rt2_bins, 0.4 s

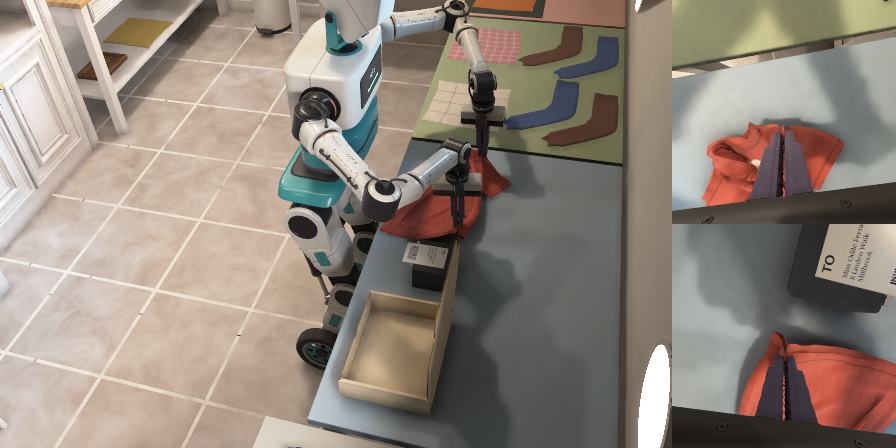R 439 -158 73, 7 0 -100, -99 -12 -7, 4. L 452 179 74, 7 0 -100, 100 -2 7, 4. Base. Camera 642 -1583 1452, -27 67 -69, 95 32 -7

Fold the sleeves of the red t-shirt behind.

0 143 128 162 129 114 131 243 139 134 162 128 115 130 245 128 128 128
